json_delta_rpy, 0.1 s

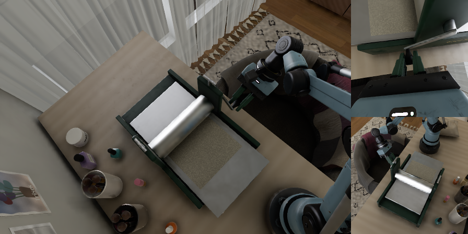R 324 148 91, -34 53 -78, 70 70 17, 21. Camera 35 244 732, 36 14 -92, 2 -99 -14

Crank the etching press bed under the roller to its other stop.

{"arm": {"position": {"x": -2.5, "y": -2.9, "z": 19.7}, "grip": 0.15}}
